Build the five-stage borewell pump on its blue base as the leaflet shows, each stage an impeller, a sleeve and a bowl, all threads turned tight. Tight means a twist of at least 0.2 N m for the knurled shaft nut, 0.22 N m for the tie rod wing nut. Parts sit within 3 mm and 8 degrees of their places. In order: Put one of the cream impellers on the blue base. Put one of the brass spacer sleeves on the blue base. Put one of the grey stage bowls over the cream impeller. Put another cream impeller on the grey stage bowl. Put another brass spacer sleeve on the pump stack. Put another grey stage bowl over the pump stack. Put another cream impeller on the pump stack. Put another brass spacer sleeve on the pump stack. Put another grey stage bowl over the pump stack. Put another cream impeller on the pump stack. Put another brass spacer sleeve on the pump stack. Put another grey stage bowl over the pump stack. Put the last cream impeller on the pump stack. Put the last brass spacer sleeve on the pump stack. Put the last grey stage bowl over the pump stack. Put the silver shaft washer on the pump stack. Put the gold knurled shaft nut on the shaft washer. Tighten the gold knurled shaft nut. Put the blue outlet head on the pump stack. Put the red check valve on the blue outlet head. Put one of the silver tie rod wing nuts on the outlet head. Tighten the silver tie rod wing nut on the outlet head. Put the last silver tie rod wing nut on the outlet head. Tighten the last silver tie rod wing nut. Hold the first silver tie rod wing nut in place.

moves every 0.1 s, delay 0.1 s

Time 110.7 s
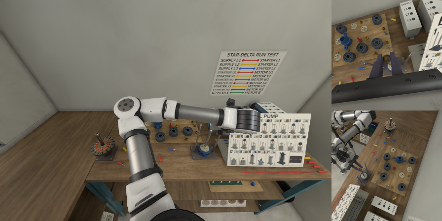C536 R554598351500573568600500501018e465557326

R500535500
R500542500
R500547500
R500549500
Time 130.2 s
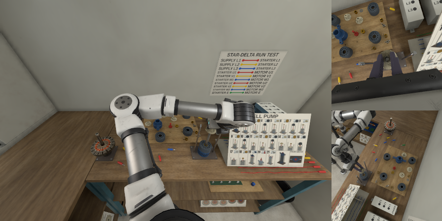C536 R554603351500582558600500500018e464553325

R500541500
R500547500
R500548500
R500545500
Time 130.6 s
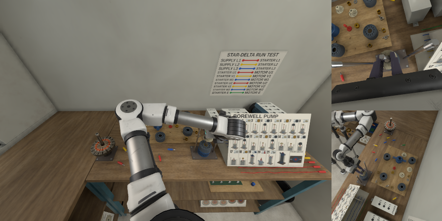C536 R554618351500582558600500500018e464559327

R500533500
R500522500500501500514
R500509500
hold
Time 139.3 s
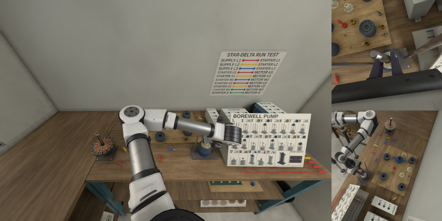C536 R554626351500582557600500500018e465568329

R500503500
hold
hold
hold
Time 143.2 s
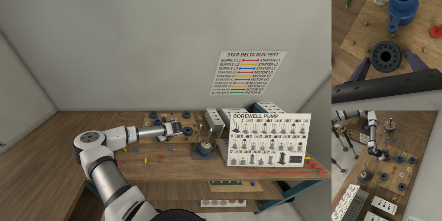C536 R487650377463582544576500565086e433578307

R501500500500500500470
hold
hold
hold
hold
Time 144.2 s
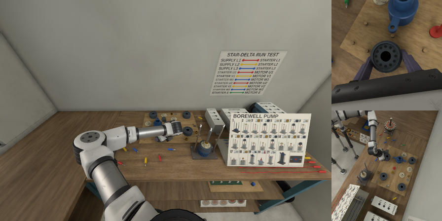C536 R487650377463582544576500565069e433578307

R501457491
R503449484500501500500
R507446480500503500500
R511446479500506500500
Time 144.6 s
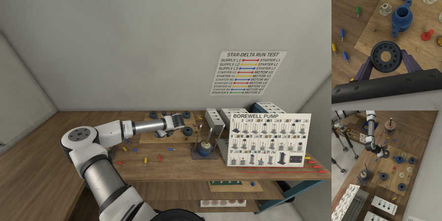C536 R488629371464582545578499563069e430567303

R517448479499510501500
R523449479499513501500
R528451479500514500500
R532454479500514500500
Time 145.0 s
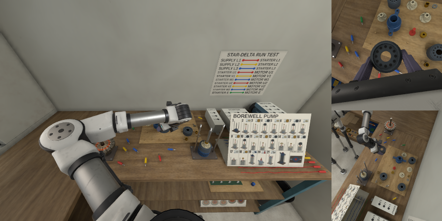C536 R495611364470582549585500552069e429559300

R537457480500515500500
R541460481499515500500
R545464482499515500500
R549467483500515500500
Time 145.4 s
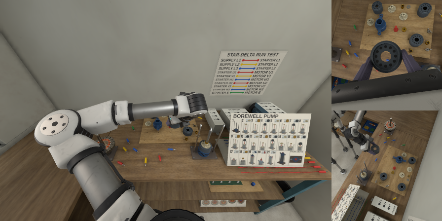C536 R512592355482582554595500531069e435548301

R553473485500515500500
R556478487500515500500
R558486489500514499500
R559495491500513499500
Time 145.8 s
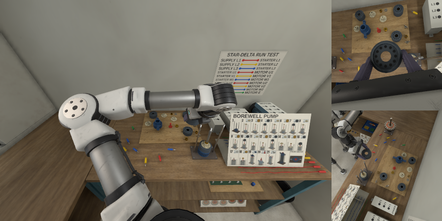C536 R531584350492582557599501513069e444543308

R555510497500510499500
R549523502500507500500e540518533
R532531506500504500500e528529529
R517530507e514524518
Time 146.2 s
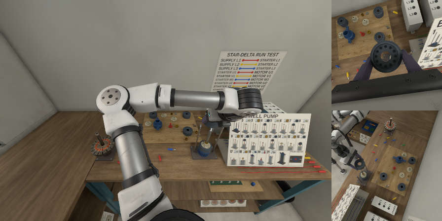C536 R552589348499582557600501501069e460542319

R504518506
R501507502
hold
hold
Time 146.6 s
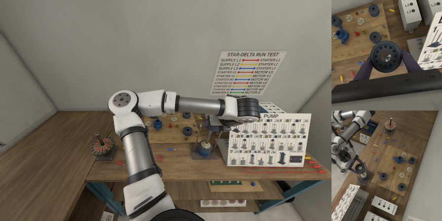C536 R555595350500582557600500500069e464549323

hold
R499510499
R499523499
R499539500
R500548500
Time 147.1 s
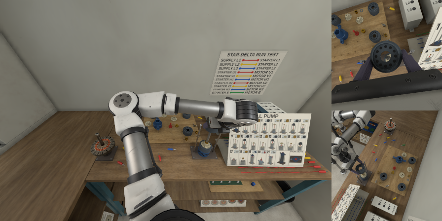C536 R554599350500582557600500500069e464550324

R500552500
R500551499
R500546499
R500539500
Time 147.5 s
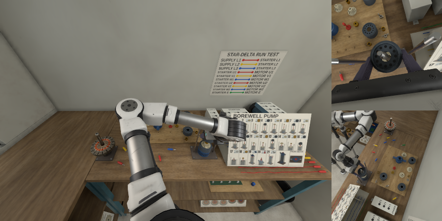C536 R554619350500582557600500500069e465559327

R500527500
R500517500500500500510
R500507499500500500508
hold
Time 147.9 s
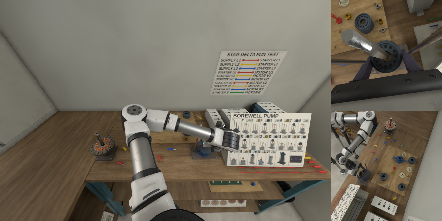C536 R554631350500582557600500500069e466565329

hold
hold
R500500500
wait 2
R500490494
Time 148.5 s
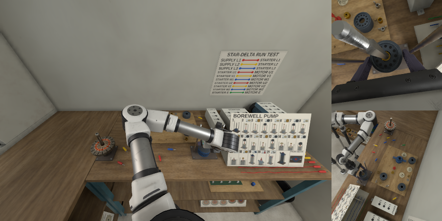C536 R554632350500582557600500500077e466566329

R499478486
R498464478500499500500
R496457472500498500500
R491454469500496500500
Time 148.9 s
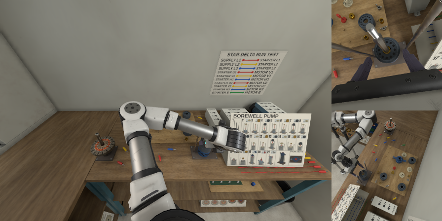C536 R554622343499582557600500501077e466562328

R484456470500495500500
R472464479500495500500
R460475491500495500500
R451490507500494501500
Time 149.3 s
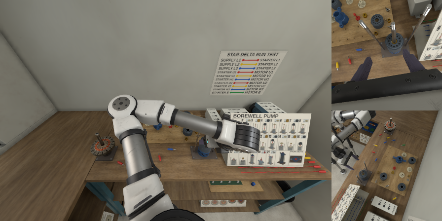C536 R545606334496582557600500507077e462553324

R449502520499493501492
R451511529499493500500
R453513534500493500477
R455515536500494500500
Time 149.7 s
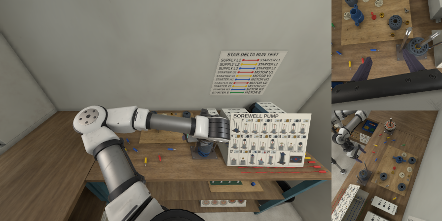C536 R526607342491582556599500516077e443556312

R457515537500494501466
R458516539500493501500
R459516539501493500492
R460516540501494500500
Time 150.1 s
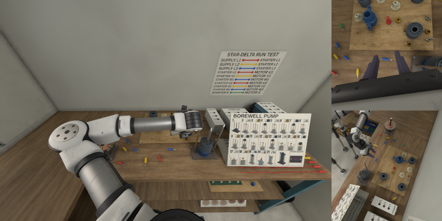C536 R509613357486582555597500525036e431562302

R461515540501494500500
R462515541500494500500
R462515542500494500500
R463515542501494500500
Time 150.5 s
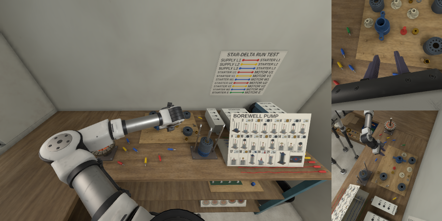C536 R491620376481582553594500534036e425568297

R464515542501493500500
R465516543501493500500
R465517543500494500500
R466518543501495500500
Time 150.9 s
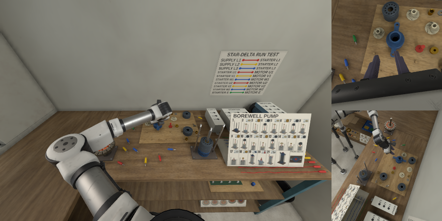C536 R479626391476582552591500541036e426572298

R467518543501495500500
R469521542501496500500
R471524540
R478526530500499500500
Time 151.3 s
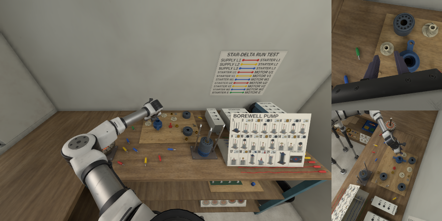C536 R465634408473582550588500547036e429577303

R487523520
R496514509
R500506503
hold
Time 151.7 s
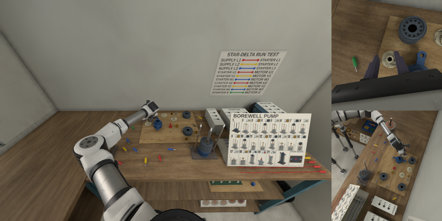C536 R460642415473582550588500548036e432583306

R501500500
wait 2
R501507501
R502514502
R502517502
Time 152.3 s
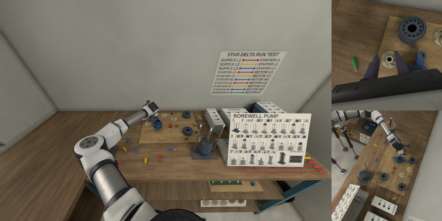C536 R460643415473582550588500548036e432583307

R502513501
R500507500
hold
hold
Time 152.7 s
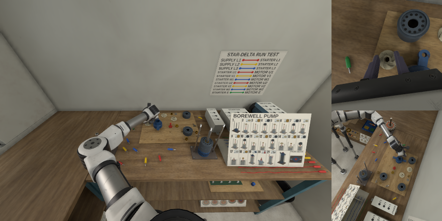C536 R461649415473582550588500547036e433586307

R500500500500500500472
hold
hold
hold
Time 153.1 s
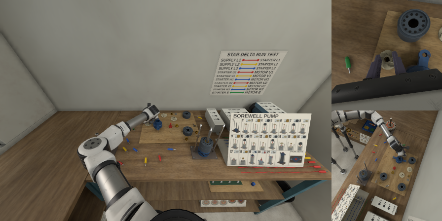C536 R461649415473582550588500547021e433586307

hold
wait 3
R501488498
R503475495
R510461488
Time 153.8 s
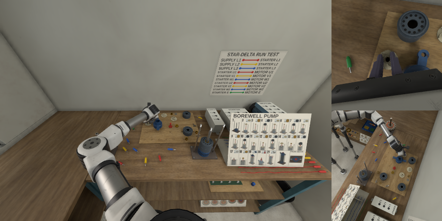C536 R461646415473582550588500547018e433585307

R517455480
R524454475
R527456473500501500500
R531458472500503500500
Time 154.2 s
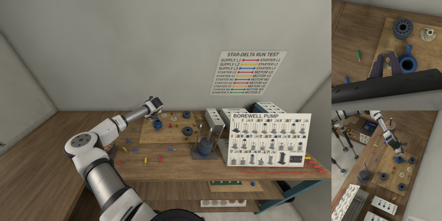C536 R468628407473582551588500547018e430576304

R534460471500504500500e499474495
R536462471499506500500e501473496
R538464471499508500500e502477497
R540466471499509500500
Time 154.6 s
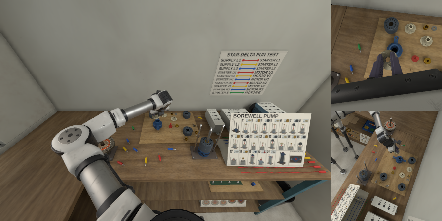C536 R482612395476582553591500541018e429566302

R541468471500509500500
R543469471500509500500
R545471471500510500500
R546473471499510500500
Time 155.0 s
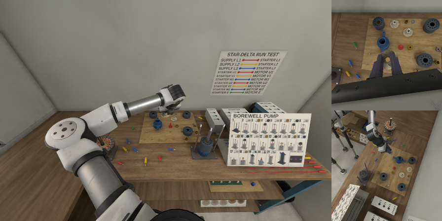C536 R500598382484581556596500528018e432557302

R547476471499509500500
R548478471499509500500
R549479471500509500500
R550482472500510500500
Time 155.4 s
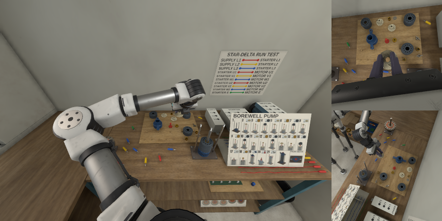C536 R516589372490582557599500517018e437552305

R551485472500509499500
R552490472500508499500
R553494473500507500500
R552504474500506500500
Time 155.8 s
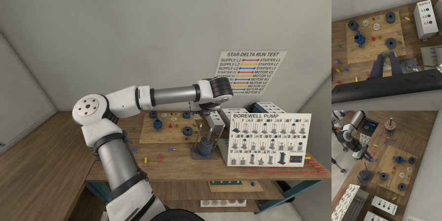C536 R537584360497582558600500505018e447546312

R547513477
R533522484
R519524491
R507517496
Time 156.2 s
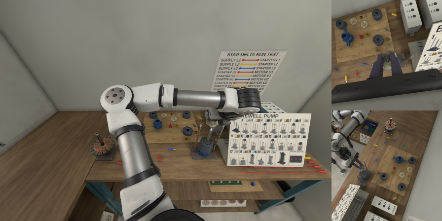C536 R553590352499582558600500501018e462543320

hold
R500501500
hold
hold
R500507501500501500500
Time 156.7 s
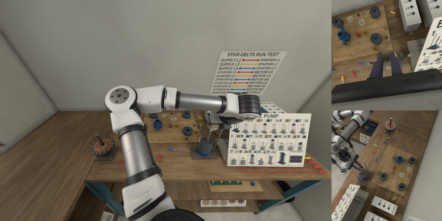C536 R554593351500582558600500501018e464544321

R500515501
R500522501500501500500
R500525500
R500530500
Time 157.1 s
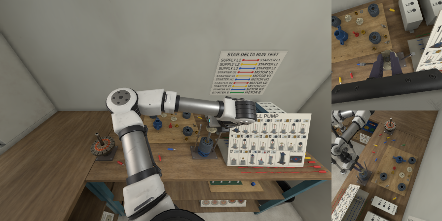C536 R554599351500582558600500500018e464546322

R500537500
R500544501
R500545501
R500537501
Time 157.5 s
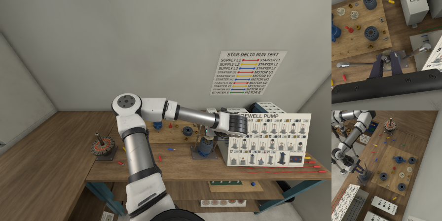C536 R554614351500582558600500500018e464552325

R500524501500500500514
R500511500
hold
hold
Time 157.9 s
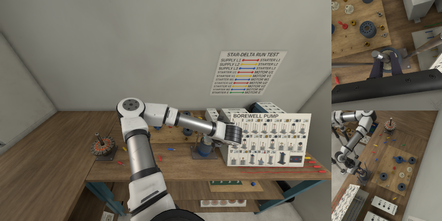C536 R554623351500581558600500500022e465557327

hold
hold
hold
hold
R500495490
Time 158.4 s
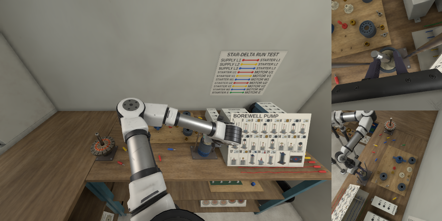C536 R554623351500582558600500500032e465557327

R498488477
R494478465
R488471461
R478465466
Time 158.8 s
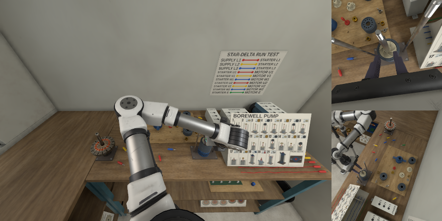C536 R553617341501582558600500499032e465555326

R469463477
R460466496
R456472514500501501500
R457482531500502501500
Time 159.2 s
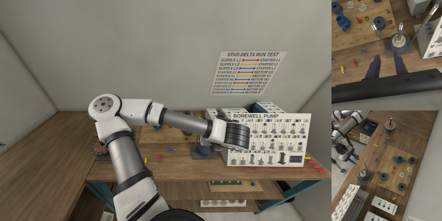C536 R540603335501581558600500499032e453549317

R461492540500504501500
R466502547501505500500
R470507549502507500500
R474512551502508500500
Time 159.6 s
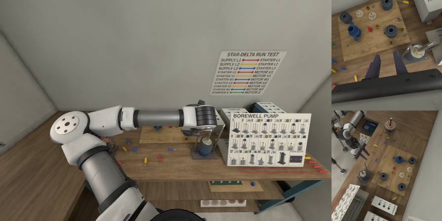C536 R524601354505581559600500492032e432557302

R478516551503508500503
R482520552503508500500
R484522552503508500500
R486523552502508499500
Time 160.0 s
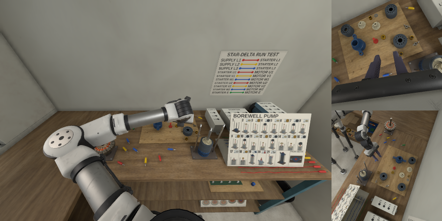C536 R517607372511579560598500482035e428565300

R488525551502508499500
R491526551503508499500
R493528550503509500500
R494528550503509500500
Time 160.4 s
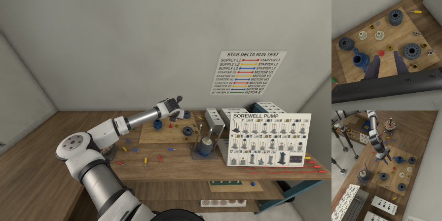C536 R512619395519577561595500470035e429576303

R495529550502508499500
R497529551502508499500
R499529551502508499500
R500528551503508499500
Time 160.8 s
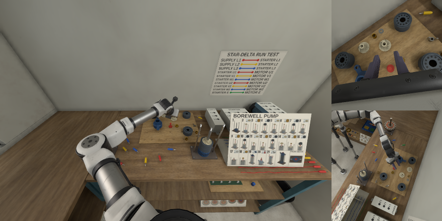C536 R510630415527576560591500459035e436585310

R501527551503507499500
R502526551502506499500
R504523551501505499500
R504518544
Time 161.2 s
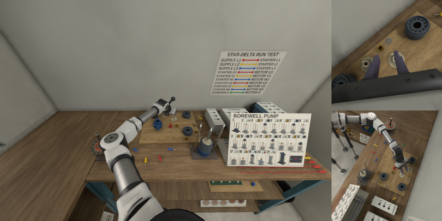C536 R510640433533574559588500452035e445591317

R504511534501501500500
R503505519
hold
hold
